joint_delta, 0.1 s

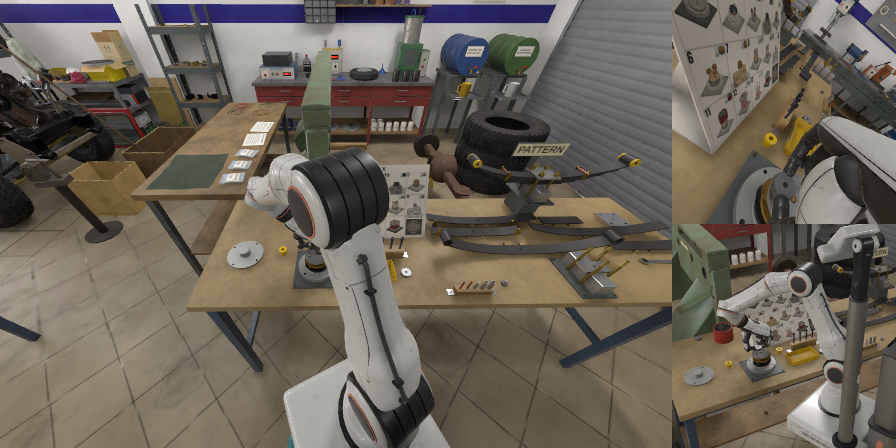R joints -9 20 105 -59 94 108, 536 -46 89, 0 1 -100, -41 -91 -1, 15, tips 24 42 154, 25 91 155, 9 64 89, -14 60 80, -31 60 72. Torso joints 508. Base. Camera 17 122 720, 66 -31 -69, -42 -91 0

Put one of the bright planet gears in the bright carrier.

R500505504503490509485t501516494i503484493m500499500r500500500l501500500
